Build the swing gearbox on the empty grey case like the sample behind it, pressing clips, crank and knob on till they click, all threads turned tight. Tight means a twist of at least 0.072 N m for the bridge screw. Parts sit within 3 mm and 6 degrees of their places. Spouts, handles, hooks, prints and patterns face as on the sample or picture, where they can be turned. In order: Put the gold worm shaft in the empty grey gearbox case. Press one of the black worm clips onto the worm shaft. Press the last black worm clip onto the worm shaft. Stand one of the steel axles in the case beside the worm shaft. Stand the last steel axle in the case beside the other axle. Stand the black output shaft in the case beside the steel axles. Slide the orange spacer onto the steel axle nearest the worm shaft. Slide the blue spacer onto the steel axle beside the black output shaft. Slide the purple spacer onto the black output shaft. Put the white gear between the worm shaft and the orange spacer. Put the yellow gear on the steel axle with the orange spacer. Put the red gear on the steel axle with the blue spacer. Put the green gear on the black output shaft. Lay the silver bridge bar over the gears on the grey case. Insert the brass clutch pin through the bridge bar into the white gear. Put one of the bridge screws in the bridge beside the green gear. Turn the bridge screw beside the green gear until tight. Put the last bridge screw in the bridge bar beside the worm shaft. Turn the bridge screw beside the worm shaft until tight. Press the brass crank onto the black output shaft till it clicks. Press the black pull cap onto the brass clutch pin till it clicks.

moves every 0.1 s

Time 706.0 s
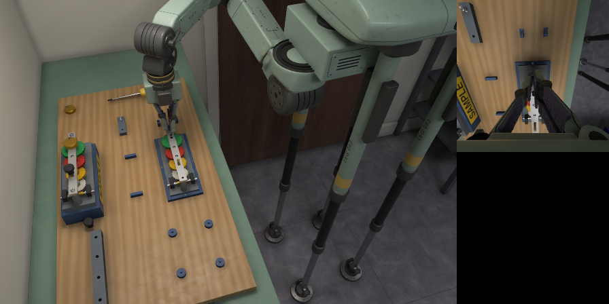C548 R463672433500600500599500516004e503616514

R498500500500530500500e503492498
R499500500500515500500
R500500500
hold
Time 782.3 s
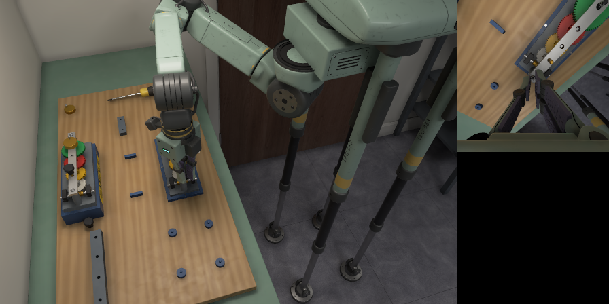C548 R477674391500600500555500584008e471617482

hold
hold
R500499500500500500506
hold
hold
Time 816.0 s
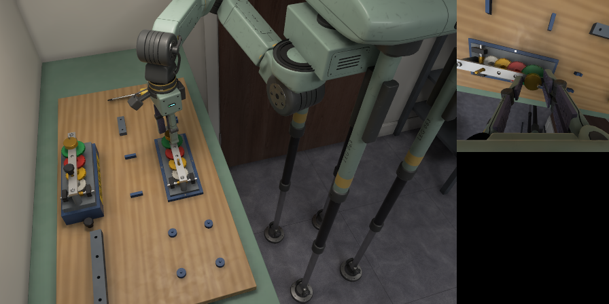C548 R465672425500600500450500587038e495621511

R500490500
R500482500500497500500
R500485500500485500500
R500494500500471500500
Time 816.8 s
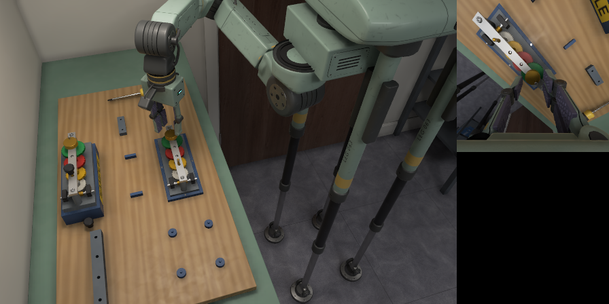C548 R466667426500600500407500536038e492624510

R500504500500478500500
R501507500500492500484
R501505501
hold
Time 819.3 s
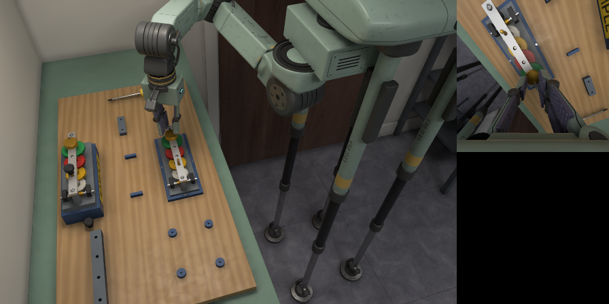C548 R465666425500600500403500524022e491627510

R493471490500495500512
R486476481500491500500
R479486471500488500500
R472495462501484500500
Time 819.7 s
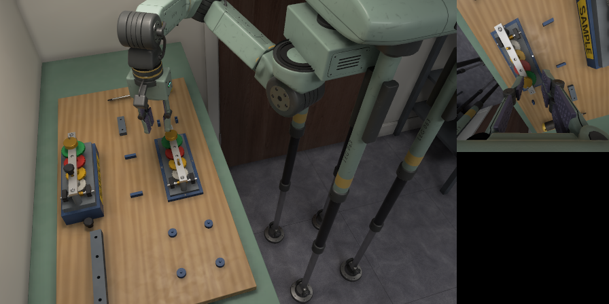C548 R459658416500600500400500510034e484622502

R467499455500481501500
R465501452500479501500
R465501451500479501500
R465501451500479501500
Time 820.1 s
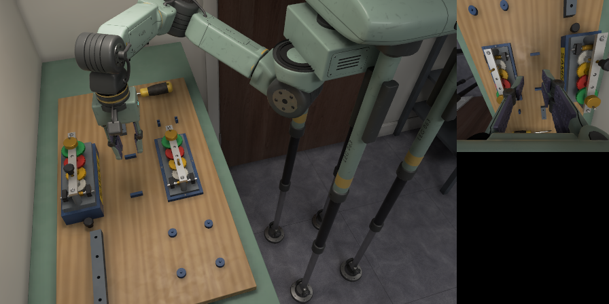C548 R446658398501600500401501484034e469622482

R465501452499479501500
R465501453499480501500
R465501452499480501500
R470502458500482501500
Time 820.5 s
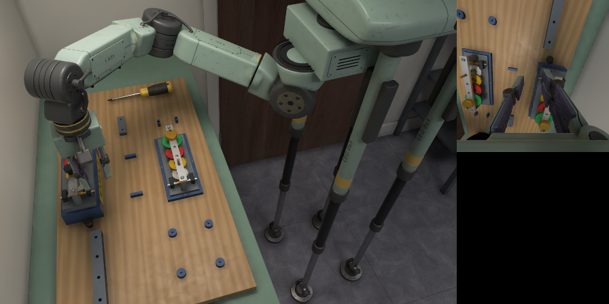C548 R431658376501600500412501452034e461623460

R474504465500484501500
R482511477499490501500
R489520486499494501500
R495528494
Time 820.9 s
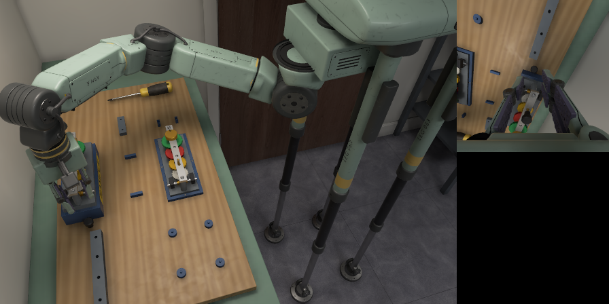C548 R424663367501600500419501441034e458625447

R498531498
R499525500
R500515500
R500507500
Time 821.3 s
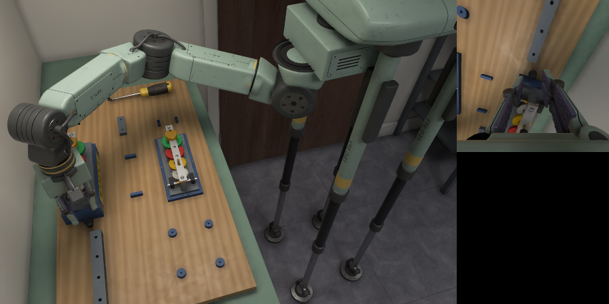C548 R424672367500600500419500441034e457630448

R500503500
hold
hold
R500503500
R500507500500499500500
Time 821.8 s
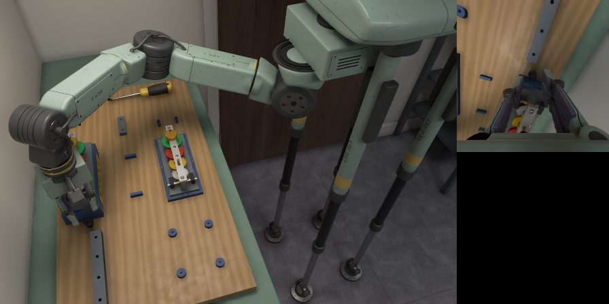C548 R424673367500600500419500441034e457631449

R501513500
R501518500
R500521500
R500521500
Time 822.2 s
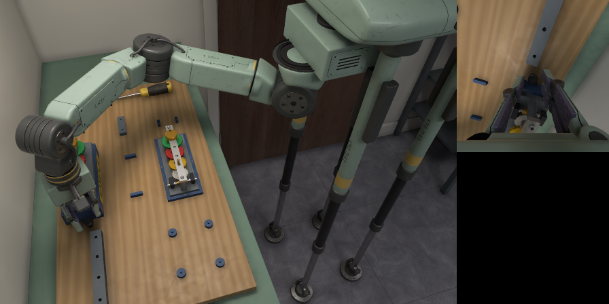C548 R424680367500600500420500440034e456634450

R500516500
R500510500
R500505500
R500502500500500500476
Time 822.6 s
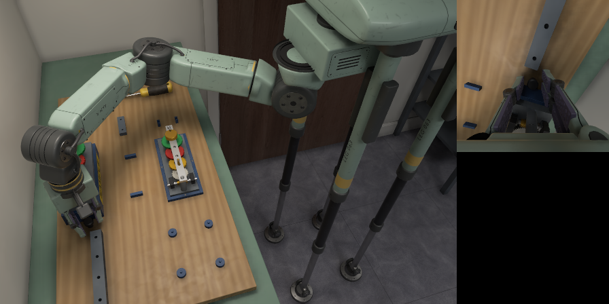C548 R424685367500600500420500440034e456637450

hold
hold
hold
hold
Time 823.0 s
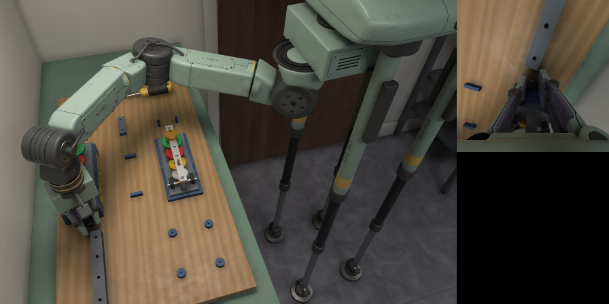C548 R424685367500600500420500440021e456637450

hold
hold
hold
R500499500
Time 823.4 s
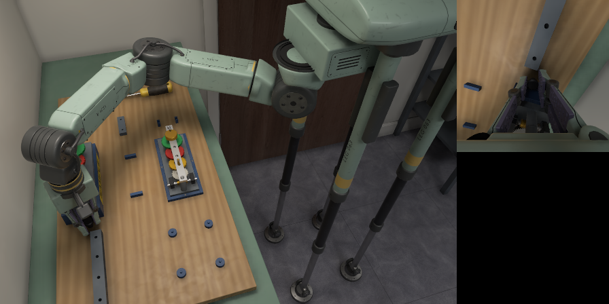C548 R424685367500600500420500440020e456637450

R500494500
R500486500
R500473500
R500462501
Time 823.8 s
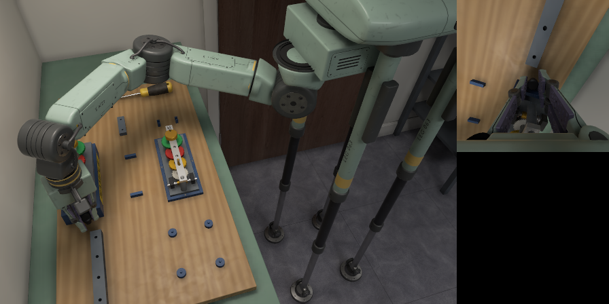C548 R424679367500600500420500440020e456634450

R501455501
R504455503
R513462509
R523471516
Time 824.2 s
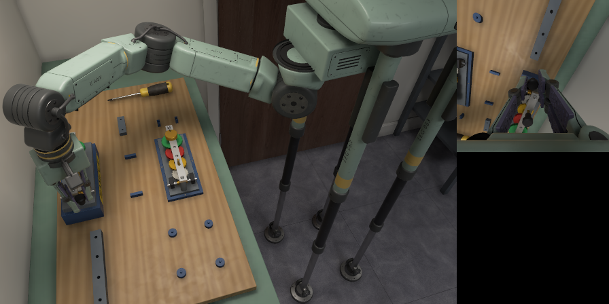C548 R426661368500600500420500440020e459625449

R535482525
R544493530
R550499534e517487547
R552501536500500499500e521484547
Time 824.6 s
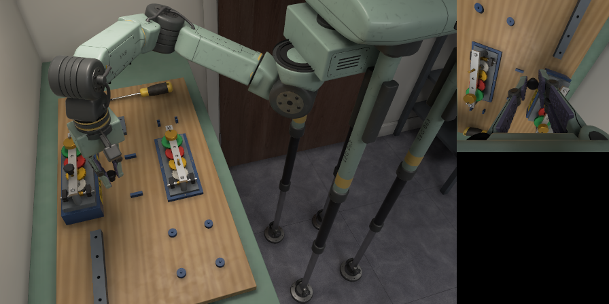C548 R443656380499600500420499440020e463620465

R554502537e520492545
R554503537
R549511533
R540518527
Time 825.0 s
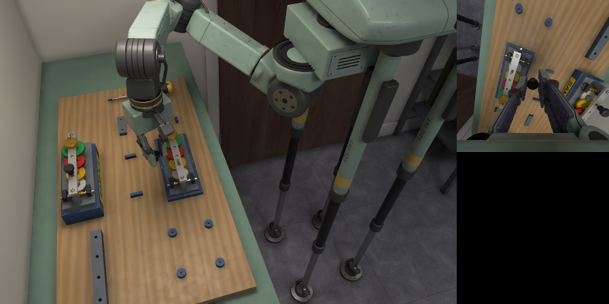C548 R465658395498600499420498440020e471619483

R529518519
R519514513
R509508506
hold
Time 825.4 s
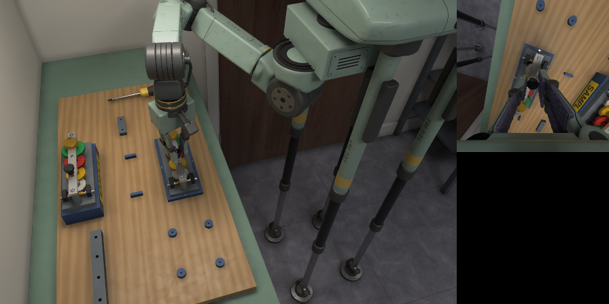C548 R473664401500600500420499440020e474622490

hold
hold
hold
R500501500
R500502500
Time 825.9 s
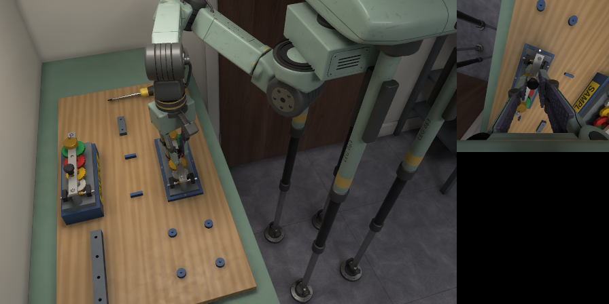C548 R473664401500600500420500440020e474622490

R500504500
R500506500
R500506500
R500506500
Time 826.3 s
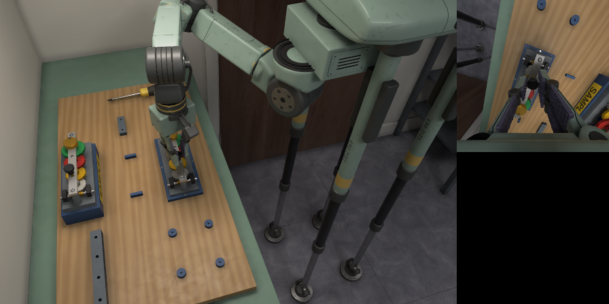C548 R474666401500600500420500440020e474623490

R500506500
hold
hold
hold
R500503500
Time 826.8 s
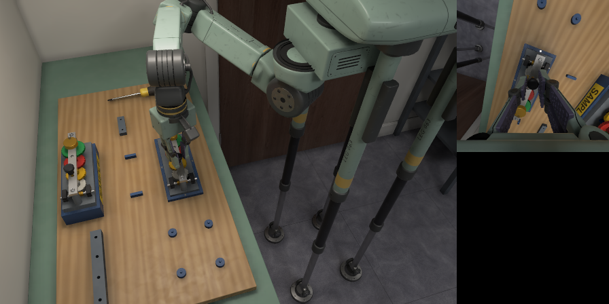C548 R474668401500600500420500440020e474623490

R500505500
R500507500
R499509500
R499510500
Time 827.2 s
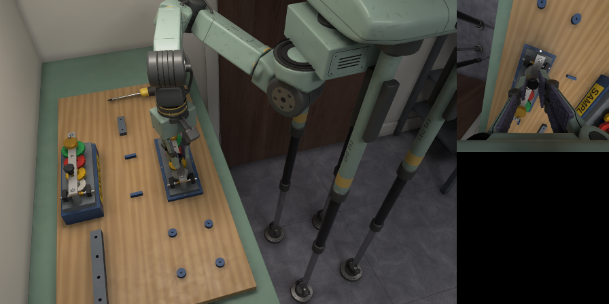C548 R474668401500600500420500440020e473624490

R499513500
R499515500
R499517500
hold
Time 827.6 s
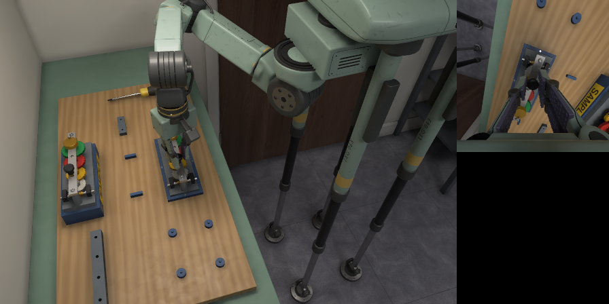C548 R474668401499600500420499440021e473624490

R500516500500500499500
hold
hold
R499508500
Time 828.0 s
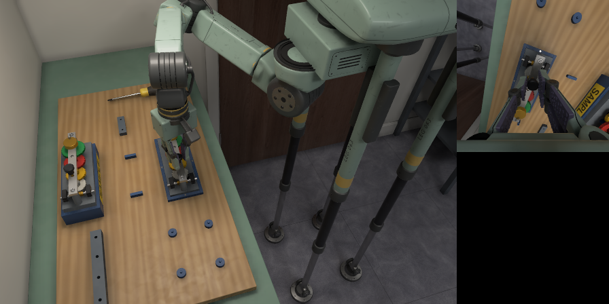C548 R474669401499600500420499441020e473624490

R499502500
R499501500
R500500500500500500510
R500500500500500500508
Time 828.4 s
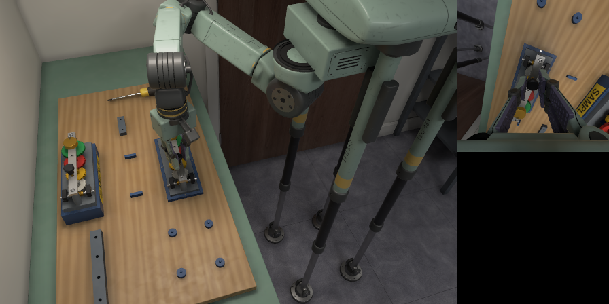C548 R474669401500600500420500441023e473624490

hold
hold
R500499500
R500493500
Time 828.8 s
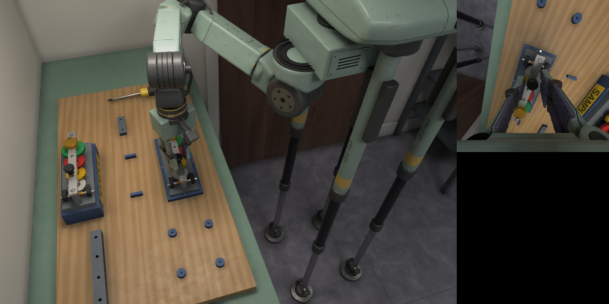C548 R473668401500600500420500440028e473624490

R500486501500499500517
R500476504500495500500
R500468508500489500500
R500472515500479500500e509494508
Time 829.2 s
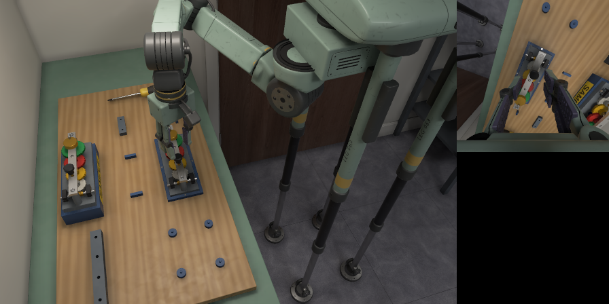C548 R474658403500600500427499432045e475621490

R500481522500469500500e514497516
R500491528500460500500e522497525
R500497531501455500500e524499527
R500500530501457500500e526498526
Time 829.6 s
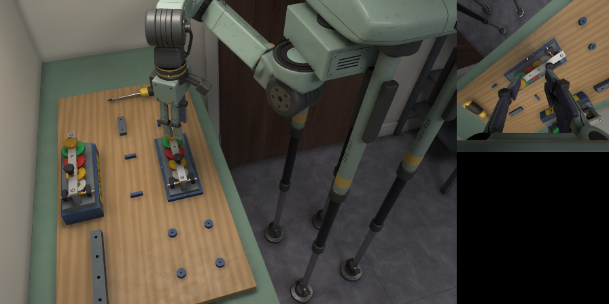C548 R473654415499600500476500403045e483620500

R500500526501462500500e526496523
R499500519500473500500e518498514
R500500511500483500500e512498509
R500501505500492500500e507497504
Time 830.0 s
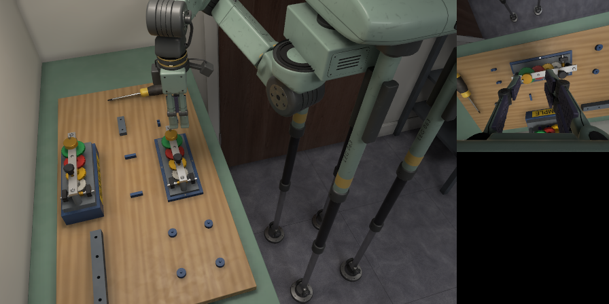C548 R473654422500600499511499401045e491620507

hold
hold
hold
hold
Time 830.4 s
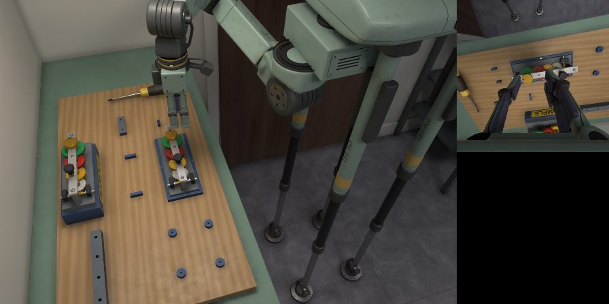C548 R473654422500600500512500401045e491619507

hold
hold
hold
hold
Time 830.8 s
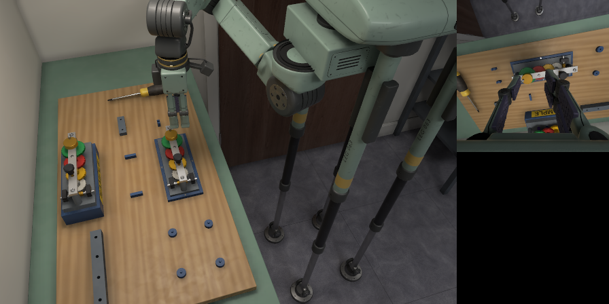C548 R473654422500600500512500401045e491619507

done
